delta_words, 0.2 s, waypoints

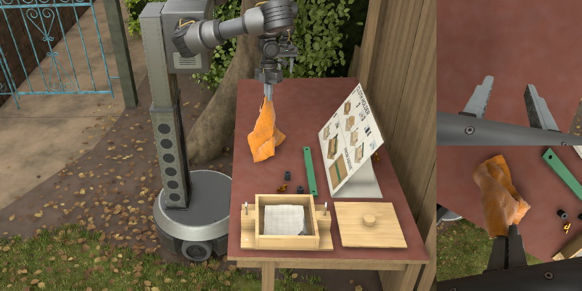R 160 925 1575, -1 99 -17, 74 -11 -66, 2. L 280 996 1952, -1 98 -18, -100 0 6, 45. Base. Camera 1968, -3 59 80, 100 5 0

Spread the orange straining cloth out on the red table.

R right 10 up 26 away 23 tipaway 3 ccw 8 tipleft 1 close 1 L near 11 tipnear 4 close 3 B500500500
